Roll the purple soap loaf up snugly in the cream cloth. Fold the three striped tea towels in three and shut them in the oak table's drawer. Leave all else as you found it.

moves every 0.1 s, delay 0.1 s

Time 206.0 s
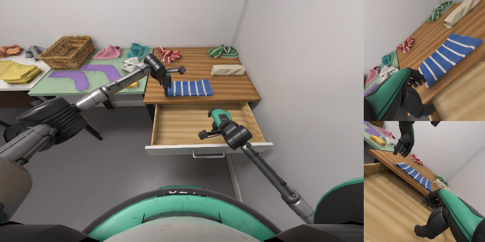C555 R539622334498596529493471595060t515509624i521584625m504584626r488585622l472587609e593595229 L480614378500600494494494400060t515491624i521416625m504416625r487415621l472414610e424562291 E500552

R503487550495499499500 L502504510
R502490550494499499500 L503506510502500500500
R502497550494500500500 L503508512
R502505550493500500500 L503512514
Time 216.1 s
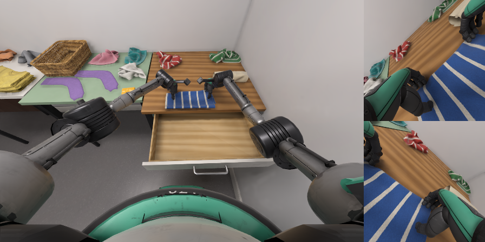C555 R542633394500600500488500599046t515517624i521577625m504577625r488579622l472580609e566576289 L487634391500600500491500400045t515483624i521423625m504423625r487422621l472420609e445565294 E500552

Rt500502500i500497500m500498500r500497500l500497500 Lt500498500i500503500m500503500r500502500l500502500
Rt500508500i500492500m500492500r500491500l500492500 Lt500492500i500508500m500508500r500508500l500507500
Rt500511500i500488500m500488500r500488500l500488500 Lt500489500i500512500m500512500r500512500l500511500
Rt500511500i500488500m500488500r500488500l500488500 Lt500489500i500512500m500512500r500512500l500511500
Rt500509500i500495500m500495500r500495500l500495500 Lt500491500i500505500m500505500r500505500l500505500
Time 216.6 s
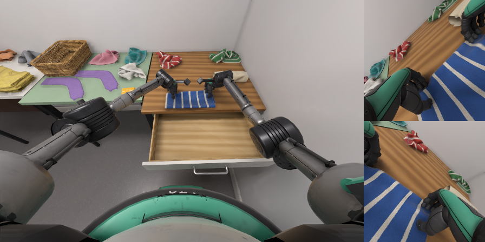C555 R542633394500600500488500599030t515524624i521568625m504568625r488569622l472570609e566576289 L487634391500600500491500400029t515476624i521432625m504432625r487431621l472428610e445565295 E500552

Rt500503500i500496500m500496500r500496500l500496500 Lt500497500i500504500m500504500r500504500l500505500
Rt500503500 Lt500497500
Rt500501500m500499500r500495500l500496500 Lt500498499i500503499r500507500l500508500
Rt501506499i500496499m500499500r500494500l500494500 Lt501492498i500505499m500503499r500507500
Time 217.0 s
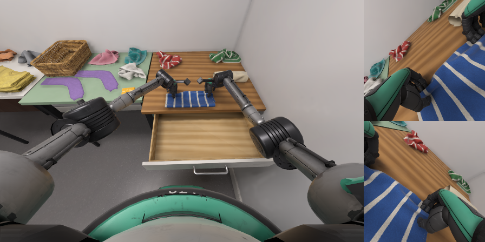C555 R542633394500600500488500599020t515528624i521563626m504563625r488563622l472565609e566576289 L487634391500600500491500400019t515471624i521437625m504437625r487437621l472435610e445565295 E500552

Rt501511497i500494498m500497499r500494500 Lt501490497i499506498m500503499l501506500
hold
Ri500496499l500498500 Lm500502500
Li500502500r500501500
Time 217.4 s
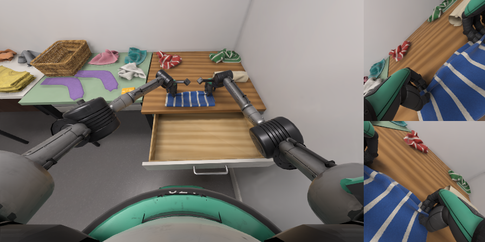C555 R542634394500600500488500599009t516536622i521559624m504561624r488557622l472559609e566576289 L487634391500600500491500400007t516463622i520442624m504440625r487443621l473441610e445565294 E500552

Lt500498500
Rm500499500r500499500 Lr500501500l500501500
Rt500502500 Lt500500501i500501500r500502500
Rt501512496i500492498m500496499l500499500 Lt501490497i500507498m500504499l500502500
R500501500t503525489i499485494m500493497 Lt502477490i500514495m500508497
Rt504530485i499483493m500491497r500499500 L500501500t504469484i499518492m501510496r500502500
Ri499483493m501492497r500498500l500498500 Li499518492m501510496l500501500
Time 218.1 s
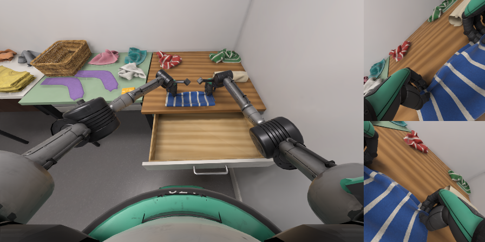C555 R542634394500600500488500599002t516540622i521557624m504558624r488556622l472558609e566576289 L487634391500600500491500400003t516461622i521444624m504442625r487445622l473443610e445565294 E500552

Rt504528485i499482492m501492497r500497500 Lt503471484l500502500
Rt504529485i499481492m501491497l500497500 Lt503470484i500519492m500510496r501502500
Ri498480492r500497499 Li497520492r501503500l500502500
Rt503529484m500490496r500497499 Lm500511496
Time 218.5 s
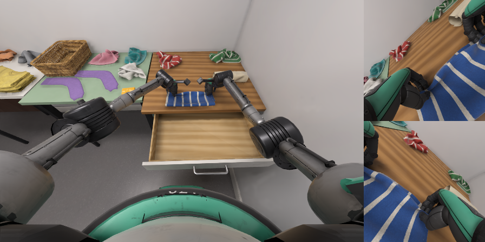C555 R542634394500600500488500599001t517541622i522557625m505557624r488555622l472556609e566576289 L487634391500600500491500400001t518459622i525444625m504443625r487446622l473445610e445565295 E500552

R500502500t501531483r500496499l500498500 Lt501468483m501511495r500503500l500502500
Rt502532483i490484493m500489496l500498500 Li495520491m501511495
Lt503468483i496521491m501512495r500502500l500502500
Ri493481491r500498500l500498500
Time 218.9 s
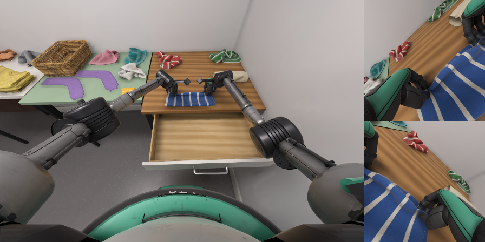C555 R541633394500600500488500599000t517541622i526554625m504556625r488552622l472553609e566576289 L487634391500600500491500400000t518459622i523444625m504444625r488449622l472447610e445565295 E500552

Ri501477490m501489495r500498500 Li496522490
Ri501476489 L499502500t503467482r500502499l500501500
R501501499 L499500500
R501498499t504530483 L499498499
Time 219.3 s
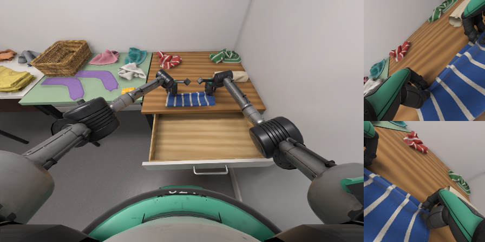C555 R541633395500600501488500599000t516543622i520558626m504556625r488550622l472551609e566576289 L487634391501600500491500400000t517460623i522444626m504445625r488450622l472449610e445565295 E500552

R500495498 L499494498m501512495
R500490498i497476489m500488494 L499489497t503467482i497523490l500501500
R500485495 L500485495m501512494
R500482491501500500500 L500482492501500500500t503466481i497523489r500501500
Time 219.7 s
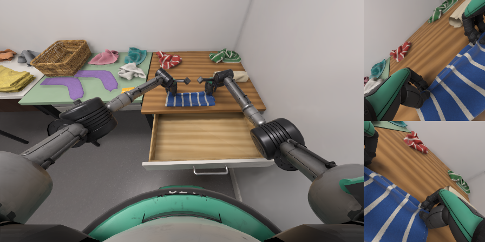C555 R542632393500600500488500599000t518544622i522558626m504555625r488549622l472551609e567577288 L487632390500600500491500400000t517459623i522444626m504445626r487451622l472449610e442565294 E500552

R500481488i497475489r500499500l500499500 L500481490t503465481i496523489m500513494r500502500
R500480488501500501500 L499480489501500500500
R499479488501500501500 L500480488501500500500
R500480488501500500500t503530483 L499480488501500500500l500501500
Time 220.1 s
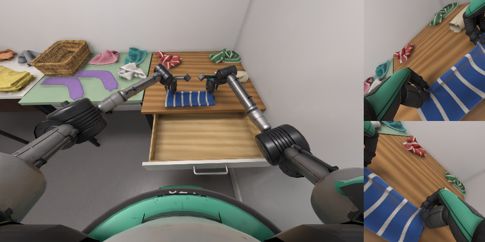C555 R542624390500600502489498599000t517544622i521558627m503554625r488549622l472551609e571580284 L487624387500600502491502400000t517460623i522445626m503446626r487452622l472450610e435565293 E500552

R500482489501500500500 L499482490501500500500i497524489
R500487491501500500500i498474488 L499486493e489495500
R500492495l500499500 L500492496
L500497499500500500500t504464481
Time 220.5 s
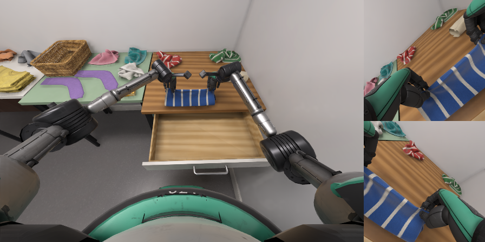C555 R542617385500600504489496599000t517544622i521558627m503554625r488548622l472550609e575582281 L487617383500600503491503400000t516460623i521445626m503446626r487452622l472451610e429564292 E500552

Rr500499500 Lt504464480
Rm501490495 Lm502513494
hold
R500497498 L500497498
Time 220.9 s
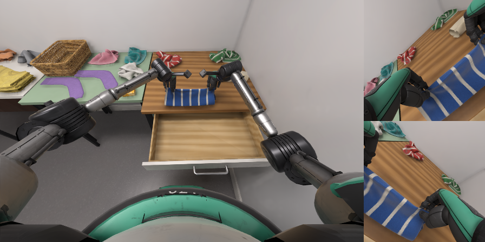C555 R542616385500600503489497599000t518545622i523558627m503553625r488548622l472550609e575582281 L487616382500600503491503400000t516459624i521444627m503446626r487452622l472451610e429563292 E500552

R500493495t502530483 L500492495i498525488
R500487491 L500486491501500500500
R500481487501500500500 L499480488
R500476485m502490495 L499477485
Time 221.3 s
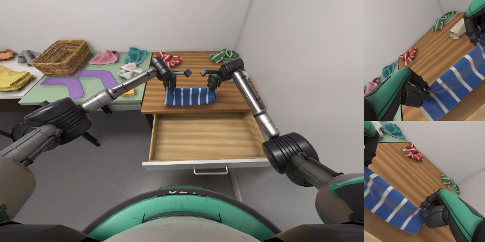C555 R542612382500600504489496599000t518545622i523558627m503552624r488547622l472550609e576583280 L487612380500600504491504401000t517460624i522445627m504446626r487452622l472451610e427563291 E500552

R500475484 L500475484501500500500
R500475483500500500500 L500475483
R500476481t502530482i496473488 L499476482
R500476479501500500500 L499476479500500500500
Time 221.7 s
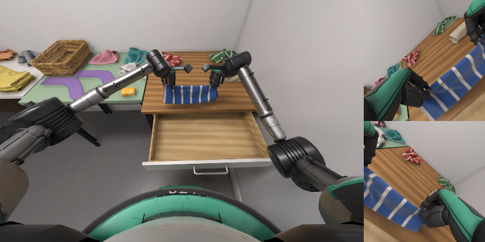C555 R542602376500600505489495599000t518545622i523558627m503552625r488547622l472550609e579584278 L487602374500600506491506401000t517460624i523445627m504446626r487452622l472451610e421562290 E500552

R500476478 L499476478501500500500
R500478477t503531482 L499477477e486493496
R500480477500499500500 L500480477
R500486477 L499486477500500500500
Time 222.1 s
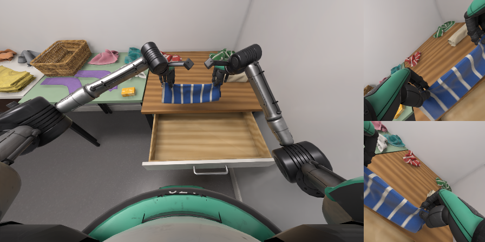C555 R542593367500600507489493599000t518545622i522558627m503552624r488547622l472550609e583585275 L487593365501600507491507401000t517460624i523445627m504446626r487452622l472451610e416560288 E500552

R500495478500500500500 L500495477
R500504480 L499505480
R500513485499500500500 L500513485499500500500
R500516490498500500500 L500517490498500500500
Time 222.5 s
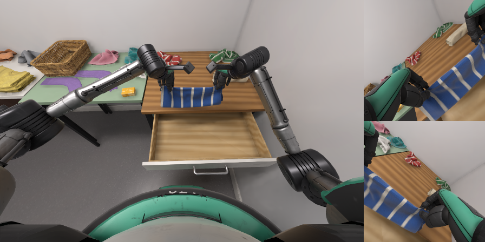C555 R542592358499600507489493599000t518545622i522558627m503552625r488547622l472550609e586587270 L487592356501600507491507401000t517460624i523445627m504446626r487452622l472451610e412560286 E500552

R500515494 L500515494
R500510497499500500500 L500510497
R500505498
hold
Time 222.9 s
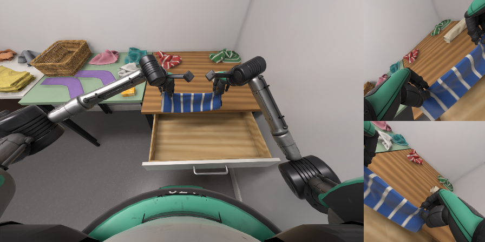C555 R542597356499600505489495599000t518545622i522558627m503552625r488547622l472550609e587589266 L487598354501600505491505401000t517460624i523445627m504446626r487452622l472451610e411562284 E500552

hold
hold
R500499500 L500499499
R500495499 L500494499
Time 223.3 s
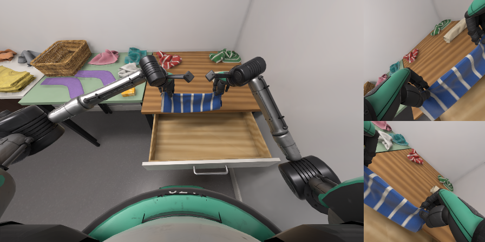C555 R542597356499600505489495599000t518545622i522558627m503552625r488547622l472550609e587589266 L487598354501600505491505401000t517460624i523445627m504446626r487452622l472451610e411563284 E500552

R500489498502500500500 L499488498501500500500
R500481497503500500500 L499481496503500500500
R500476495504500500500e505495504 L499477495504500500500e495491501
R500473495504500501500 L500474495504500500500
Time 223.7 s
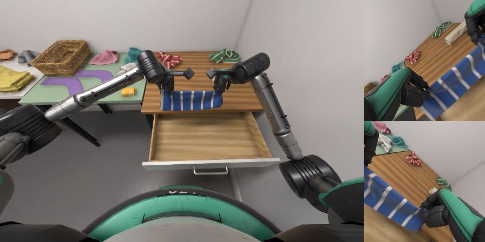C555 R542592355499600508489492599000t518545622i522558627m503552625r488547622l472550609e587588266 L487592353501600508491508401000t517460624i523445627m504446626r487452622l472451610e410562284 E500552

R501474495504500501500 L500474495504500500500
R501478496503500500500 L500479496503500499500
R500485497502500500500 L499485497502500499500
R500492499 L499492499501500500500
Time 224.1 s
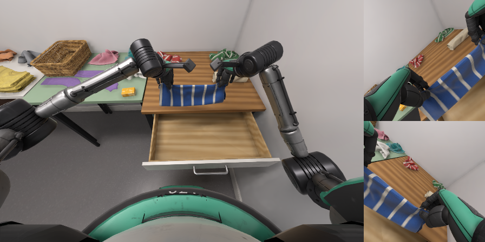C555 R542582354499599513489487598000t518545622i522558627m503552625r488547622l472550609e589587268 L487583351501599513491513401000t517460624i523445627m504446626r487452622l472451610e409558285 E500552

L500497499
hold
hold
hold
hold
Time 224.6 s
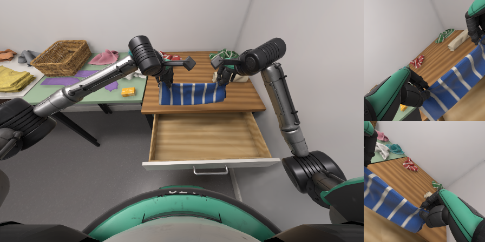C555 R542581353498599514489486598000t518545622i522558627m503552625r488547622l472550609e589586269 L487581351501599514491514401000t517460624i523445627m504446626r487452622l472451610e409558285 E500552

hold
R500506495499500500500 L500506496499500500500
R500514489 L500513490
R500523483498500499500 L499523483498500500500
R500528479497500499500 L499529479497500500500
R500532476496500500500 L500532476496500501500
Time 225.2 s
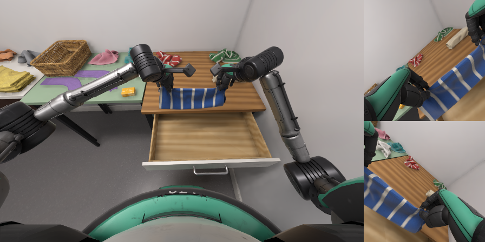C555 R542586350499599512489488599000t518545622i522558627m503552625r488547622l472550609e590588264 L487587347501599512491512401000t517460624i523445627m504446626r487452622l472451610e408560283 E500552

R500533476496500500500 L500532476496500501500e494509490
R500533476496500500500 L499533476496500500500e493508489
R500532476496500499500 L499533476497500500500
R499532475497500500500 L500532476497500500500
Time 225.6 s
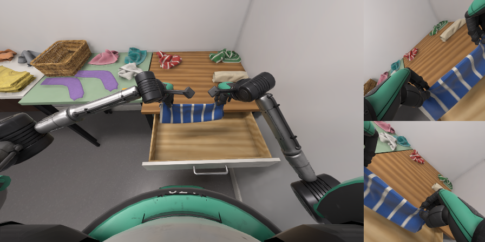C555 R542600340499600507489493599000t518545622i522558627m503552625r488547622l472550609e593592253 L487600337501600507490507401000t517460624i523445627m504446626r487452622l472451610e405564278 E500552

R499532475497500500500 L500531476497500501500
R500532475 L500532475
R500531475498500499500 L500532475498500500500
R500532475497500499500 L500532475498500500500
